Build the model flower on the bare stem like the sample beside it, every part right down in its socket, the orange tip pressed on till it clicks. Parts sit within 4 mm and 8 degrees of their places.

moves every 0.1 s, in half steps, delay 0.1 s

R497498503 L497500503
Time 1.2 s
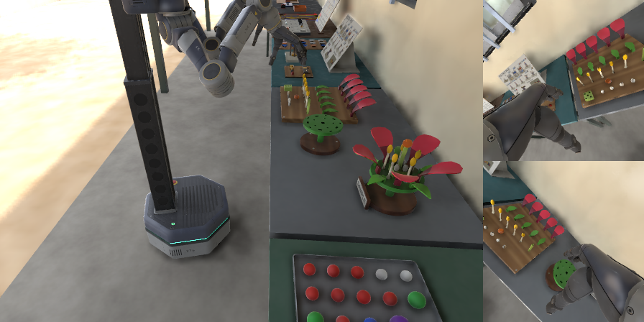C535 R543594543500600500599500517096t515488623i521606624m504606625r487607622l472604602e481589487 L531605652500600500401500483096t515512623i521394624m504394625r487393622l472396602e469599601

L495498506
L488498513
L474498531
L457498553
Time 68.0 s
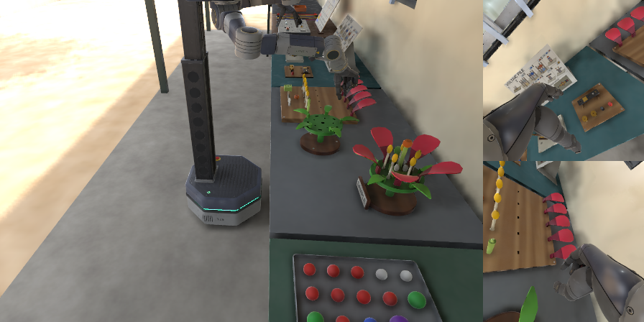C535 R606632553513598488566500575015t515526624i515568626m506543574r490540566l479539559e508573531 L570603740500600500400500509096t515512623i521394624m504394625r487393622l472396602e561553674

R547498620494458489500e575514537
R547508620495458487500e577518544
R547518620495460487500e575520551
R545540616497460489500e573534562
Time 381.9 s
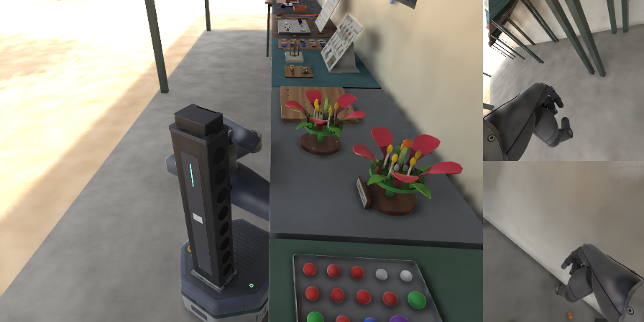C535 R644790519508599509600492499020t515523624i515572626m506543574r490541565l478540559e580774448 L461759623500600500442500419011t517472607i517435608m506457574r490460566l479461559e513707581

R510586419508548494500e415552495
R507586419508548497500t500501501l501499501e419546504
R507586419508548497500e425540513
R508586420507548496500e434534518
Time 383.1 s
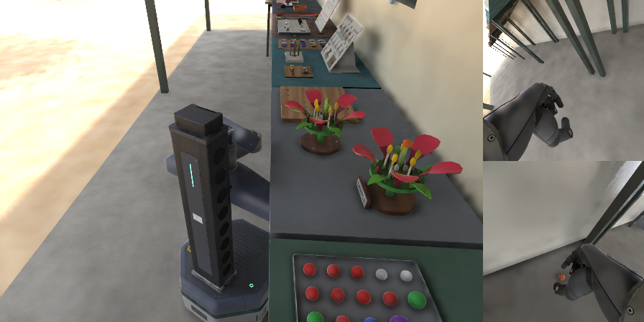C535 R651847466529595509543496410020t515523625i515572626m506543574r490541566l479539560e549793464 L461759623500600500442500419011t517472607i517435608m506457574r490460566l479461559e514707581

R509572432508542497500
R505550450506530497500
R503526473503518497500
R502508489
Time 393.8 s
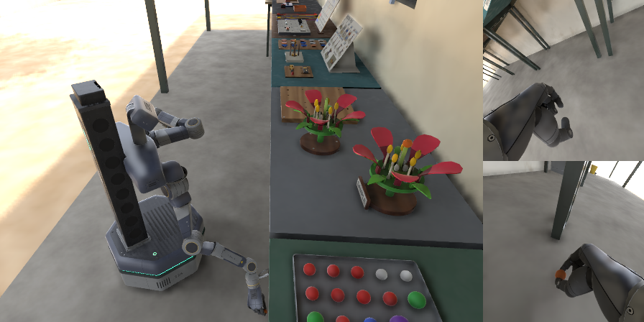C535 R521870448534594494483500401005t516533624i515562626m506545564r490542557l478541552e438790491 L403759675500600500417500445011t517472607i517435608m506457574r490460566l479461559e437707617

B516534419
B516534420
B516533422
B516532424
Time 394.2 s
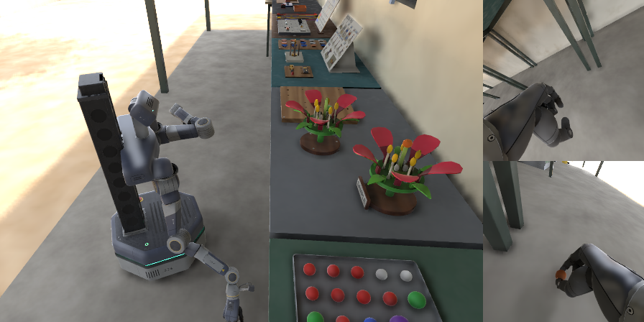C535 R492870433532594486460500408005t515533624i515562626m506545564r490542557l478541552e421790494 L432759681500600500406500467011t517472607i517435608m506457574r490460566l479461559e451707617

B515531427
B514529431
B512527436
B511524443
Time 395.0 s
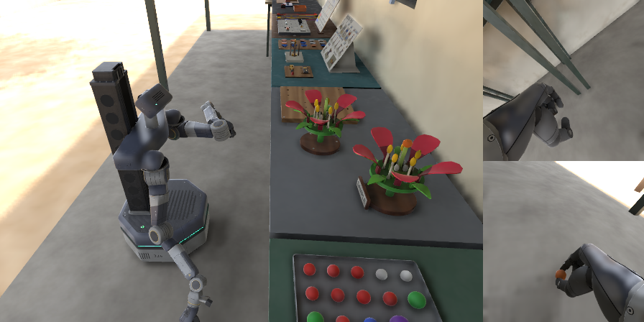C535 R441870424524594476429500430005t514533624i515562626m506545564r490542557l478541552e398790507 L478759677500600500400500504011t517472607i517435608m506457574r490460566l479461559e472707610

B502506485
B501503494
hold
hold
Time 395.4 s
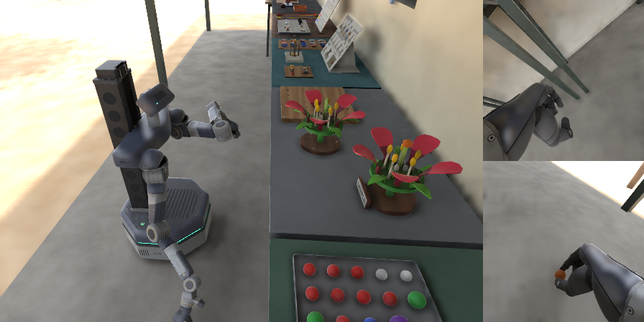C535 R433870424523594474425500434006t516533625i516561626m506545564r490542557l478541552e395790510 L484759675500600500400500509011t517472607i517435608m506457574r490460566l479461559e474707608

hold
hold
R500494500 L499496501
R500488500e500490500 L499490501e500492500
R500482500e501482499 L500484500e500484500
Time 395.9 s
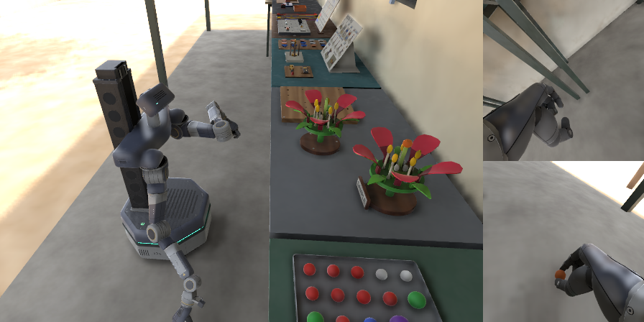C535 R434870424523594474425500434006t516533625i516561626m506545564r490542557l478541552e396790510 L484759675500600500400500509011t517472607i517435608m506457574r490460566l479461559e474707608

R500478500e501474499 L500478500e500476500
R500472500e500470500 L499472501e500472500
R500464500e500464500 L499466501e500466500
R500458500e499460501 L499460501e500462500
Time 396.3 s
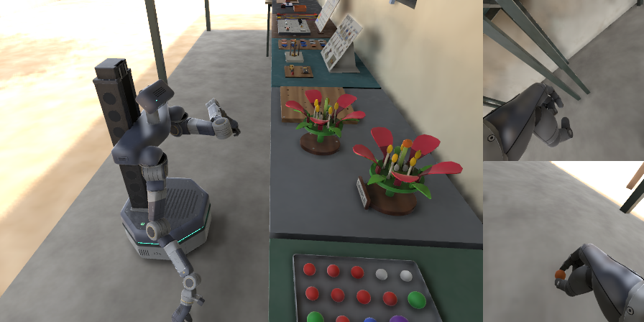C535 R434864424523594474425500434006t516533625i516561626m506545564r490542557l478541552e396783510 L484753675500600500400500509011t517472607i517435608m506457574r490460566l479461559e474700608

R499452501e497460503 L499454501e499458499
R499446501e497462506 L499448501e499456499
R500450500e499460504 L500452500e499458499
R500456500e500460500 L500456500e499458499
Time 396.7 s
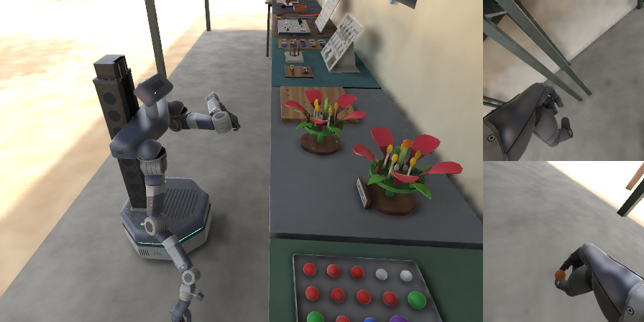C535 R434853424523594474425500434006t516533625i516561626m506545564r490542557l478541552e395775511 L484743675500600500400500509011t517472607i517435608m506457574r490460566l479461559e474690608

R500460500e500460500 L500460500e500460500
R500462500e501460499 L499464501e500462500
R500462500e501460499 L499464501e500462500
R500458500e500460500 L499460501e500462500
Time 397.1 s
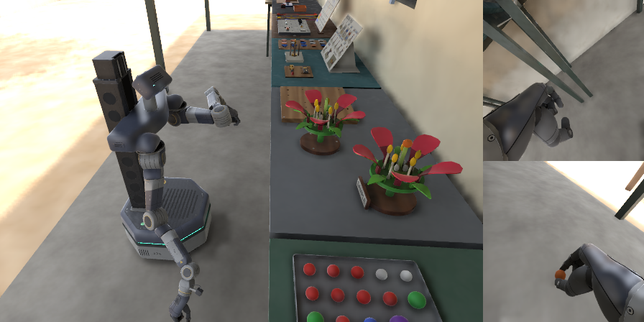C535 R434846424523594474425500434006t516533625i516561626m506545564r490542557l478541552e395768511 L484735675500600500400500509011t517472607i517435608m506457574r490460566l479461559e474684608

R500458500e500460500 L499460501e500462500
R499458501e500460500 L499460501e500460500
R499460501e499458499 L499460501e500460500
R500458500e500458500 L499458501e499460499
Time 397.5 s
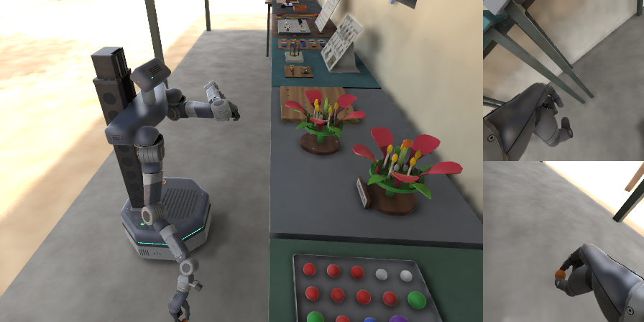C535 R434837424523594474425500434006t516533625i516561626m506545564r490542557l478541552e395759511 L484726675500600500400500509011t517472607i517435608m506457574r490460566l479461559e474675608

R500458500e501460499 L499458501e499460499
R501458501e500460500 L500460500e499462499
R499460501e500460500 L500462500e500462500
R500460500e501460499 L499462501e500462500
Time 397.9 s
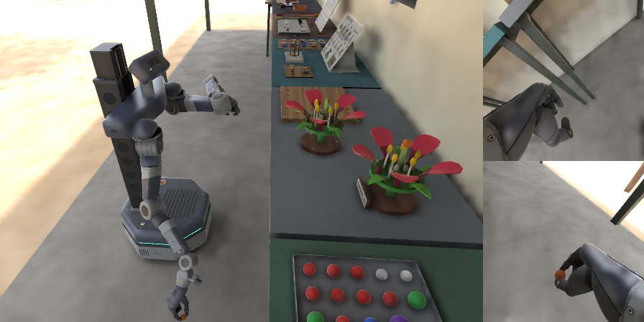C535 R434828424523594474425500434006t516533625i516561626m506545564r490542557l478541552e395750510 L484717675500600500400500509011t517472607i517435608m506457574r490460566l479461559e474666608

R500460500e501460499 L499460501e500462500
R500458500e500460500 L497460500e500460500
R499458501e500460500 L497460500e500460500
R499460501e500458500 L499462501e500460500
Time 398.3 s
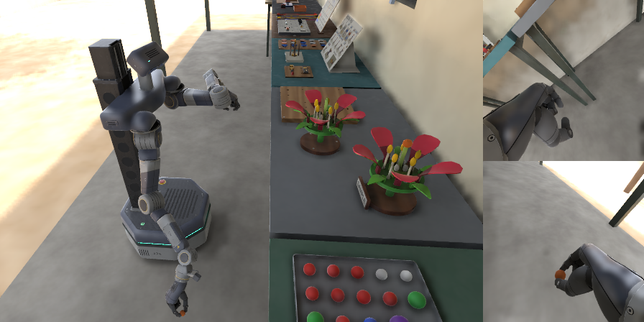C535 R434819424523594474425500434006t516533625i516561626m506545564r490542557l478541552e395740510 L484708675500600500400500509011t517472607i517435608m506457574r490460566l479461559e474655608

R500456500e500458500 L499458501e500460500
R500456500e500458500 L499458501e500460500
R500454500e500458500 L499456501e500458500
R499458501e500458500 L499458501e500458500
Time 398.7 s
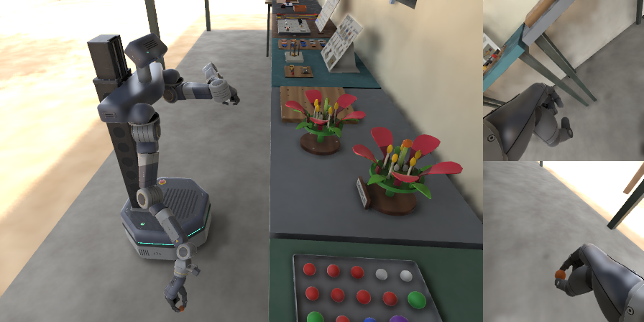C535 R434811424523594474425500434006t516533625i516561626m506545564r490542557l478541552e395733510 L484700675500600500400500509011t517472607i517435608m506457574r490460566l479461559e474648608

R499458501e500458500 L499458501e500458500
R499460501e501458499 L499460501e500460500
R500456500e501458499 L499460501e500460500
R500456500e501458499 L499460501e500460500
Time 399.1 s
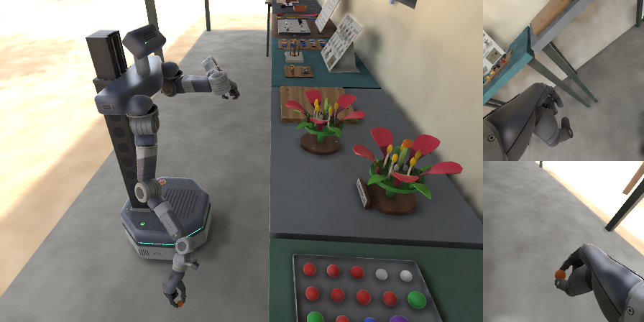C535 R434802424523594474425500434006t516533625i516561626m506545564r490542557l478541552e395723511 L484691675500600500400500509011t517472607i517435608m506457574r490460566l479461559e474639608

R500456500e500458497 L499458501e500458500
R500458500e500458497 L499458501e500460500
R497456500e500460500 L499458501e500460500
R499456501e501460501 L499458501e500460500
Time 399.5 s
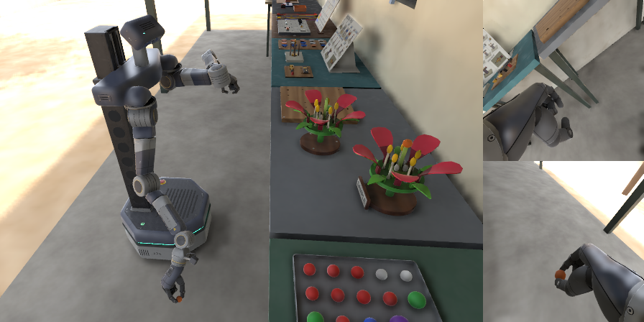C535 R434792424523594474425500434006t516533625i516561626m506545564r490542557l478541552e395714510 L484682675500600500400500509011t517472607i517435608m506457574r490460566l479461559e474630608

R499456501e500458500 L499458501e500458500
R500456500e501458499 L499458501e499458499
R500458500e501458499 L499458501e500460500
R499458501e501458499 L499458501e500460500
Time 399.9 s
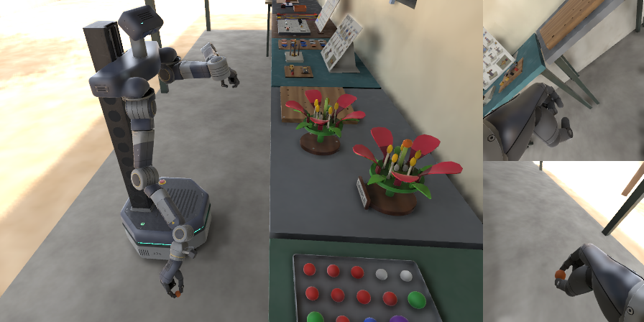C535 R434783424523594474425500434006t516533625i516561626m506545564r490542557l478541552e395705511 L484672675500600500400500509011t517472607i517435608m506457574r490460566l479461559e474621608

R499458501e501458499 L499460501e500460500
R500462500e501458496 L499464501e500460500
R500468500e503458494 L499470501e500464500
R499472501e503464494 L499474501e500470500
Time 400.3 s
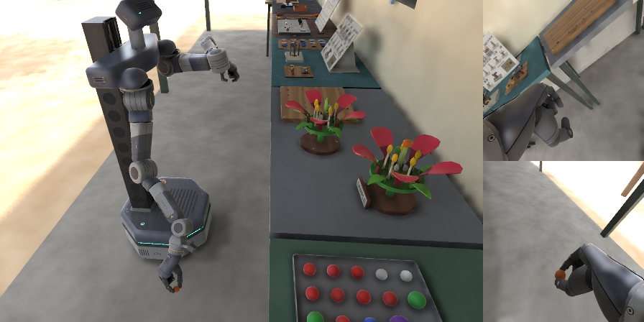C535 R434774424523594474425500434006t516533625i516561626m506545564r490542557l478541552e395694510 L484663675500600500400500509011t517472607i517435608m506457574r490460566l479461559e474610608

R499480501e501476499 L496480502e500478500
R499486501e501488499 L496488502e500488500
L499494501
hold
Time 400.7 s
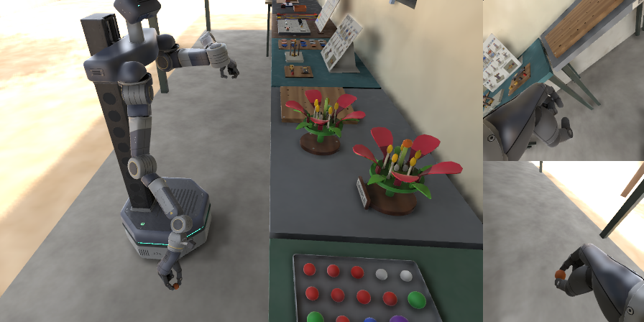C535 R434771424523594474425500434006t516533625i516561626m506545564r490542557l478541552e396690510 L484660675500600500400500509011t517472607i517435608m506457574r490460566l479461559e474607608

hold
hold
R500496500 L499496501
R500488500e501490499 L499490501e500492500
R500478500t501509497i501492497e501480499 L499480501e500480500
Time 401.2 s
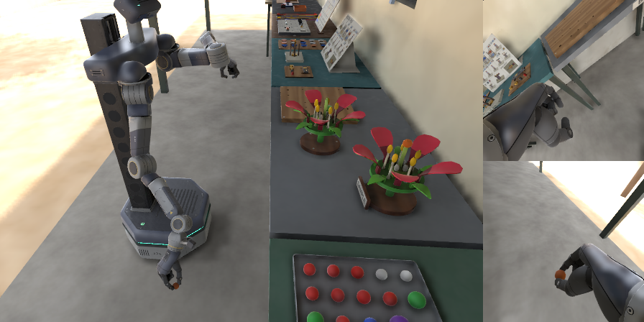C535 R434770424523594474425500434006t516533625i516561626m506545564r490542557l478541552e395690510 L484659675500600500400500509011t517472607i517435608m506457574r490460566l479461559e474607608

R499470501e500470500 L497472503e500470500
R497462500e500464500 L497464503e500464500
R497452500e500460503 L499454501e499460499
R499444501e497460506 L499446501e499456499
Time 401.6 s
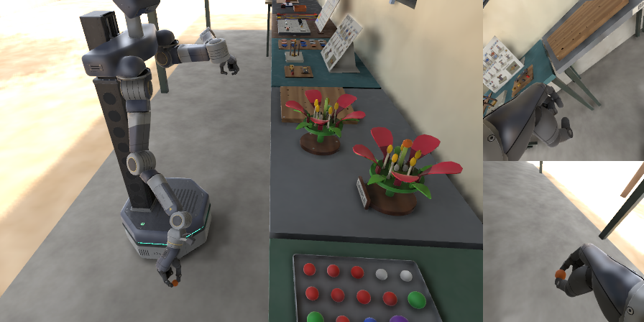C535 R434764424523594474425500434005t516533624i516562626m506545564r490542557l478541552e395685510 L484653675500600500400500509011t517472607i517435608m506457574r490460566l479461559e474601609

R499450501e497460503 L499450501e499456499
R499458501e500460500 L499458501e500460500
R499460501e501460499 L499460501e500460500
R501458501e500460500 L499460501e500460500
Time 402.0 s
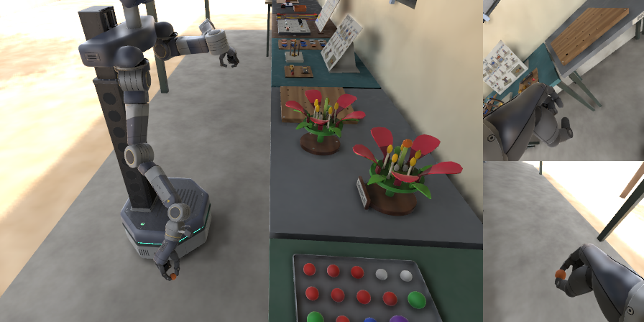C535 R434754424523594474425500434005t516533624i516562626m506545564r490542557l478541552e395676511 L484643675500600500400500509011t517472607i517435608m506457574r490460566l479461559e474591608

R500458500e501460499 L499460501e500462500
R499460501e501458499 L497462503e500462500
R499458501e501458499 L497460503e500460500
R499456501e500458500 L497458500e499460499
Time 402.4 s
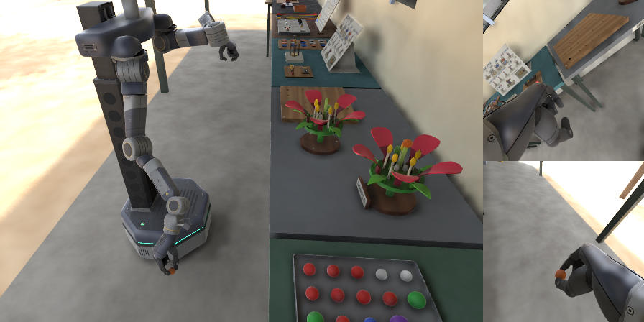C535 R434744424523594474425500434005t516533624i516562626m506545564r490542557l478541552e395665511 L484633675500600500400500509011t517472607i517435608m506457574r490460566l479461559e474580609

R499458501e501458499 L497460500e499460499
R499458501e501458499 L499460501e500460500
R500456500e501458499 L497458503e500458500
R500456500e501458499 L497458503e500458500
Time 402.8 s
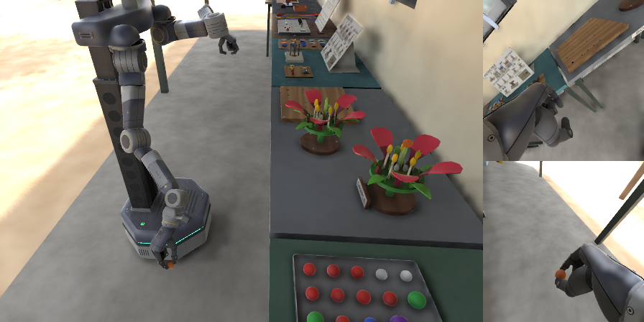C535 R434736424523594474425500434005t516533624i516562626m506545564r490542557l478541552e395658511 L484625675500600500400500509011t517472607i517435608m506457574r490460566l479461559e474574608

R499458501e500458497 L499458501e500460500
R499456501e499458499 L499458501e499460499
R499456501e500460500 L499458501e499460499
R499460501e501460499 L499460501e500460500
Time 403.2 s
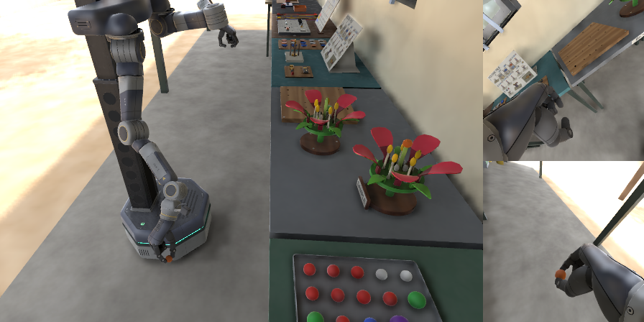C535 R434727424523594474425500434005t516533624i516562626m506545564r490542557l478541552e395649510 L484616675500600500400500509011t517472607i517435608m506457574r490460566l479461559e474564608

R499460501e501460499 L499460501e500460500
R499458501e501460499 L497462503e500462500
R499462501e503458497 L497466503e500462500
R499472501e504458493 L497472503e501466499
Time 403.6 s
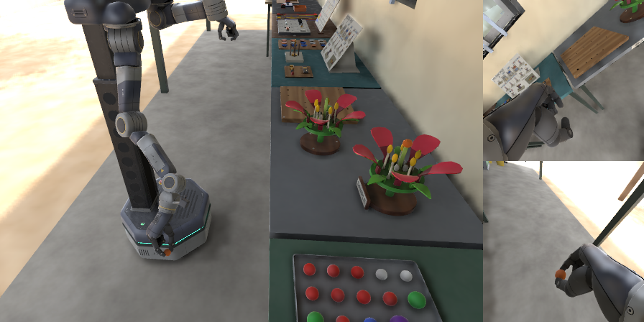C535 R434717424523594474425500434005t516533624i516562626m506545564r490542557l478541552e395638510 L484606675500600500400500509011t517472607i517435608m506457574r490460566l479461559e474553608

R500482500e503472494 L499482501e501478499
R499492501e501490499
hold
hold
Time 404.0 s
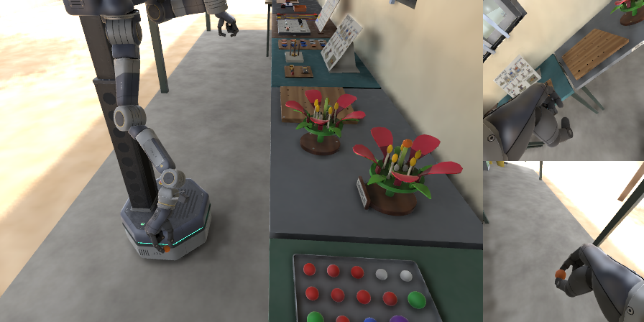C535 R434714424523594474425500434005t516533624i516562626m506545564r490542557l478541552e396634510 L484603675500600500400500509011t517472607i517435608m506457574r490460566l479461559e474551608

Rt500508498i501491498
hold
hold
L499498504
L500494511504498498500
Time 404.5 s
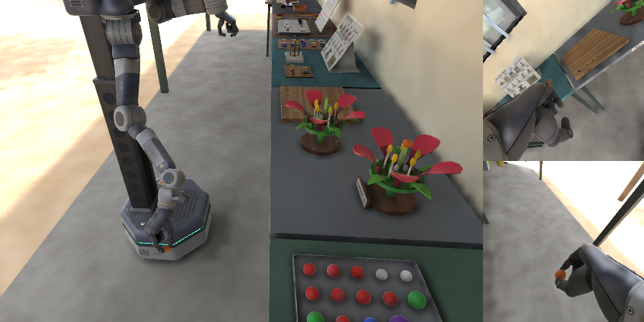C535 R434714424523594474425500434005t515533624i516562626m506545564r490542557l478541552e396634510 L484603675500600500400500509011t517472607i517435608m506457574r490460566l479461559e474551608

L505490521507496498500e504516504
L510488531510494495500e509528508
L516484539514494494500e509530511
L519478547517492494500e510534512
